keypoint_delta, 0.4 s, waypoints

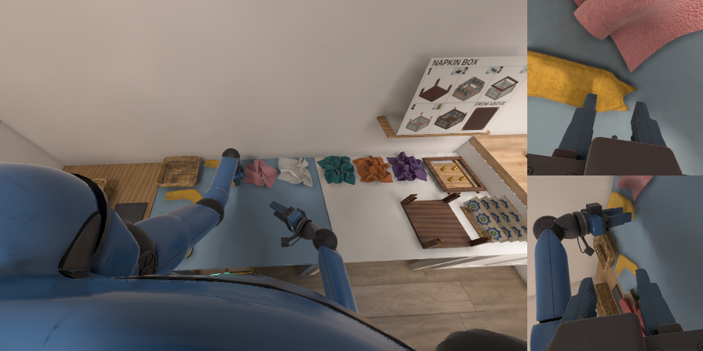R 48 698 306, -64 40 65, 33 91 -24, 45. L -153 871 551, -4 100 7, 47 8 -88, 40. Base. Camera 1690, 0 83 56, 100 0 0

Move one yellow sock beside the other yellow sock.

R500500500 L500525499500499501500499501
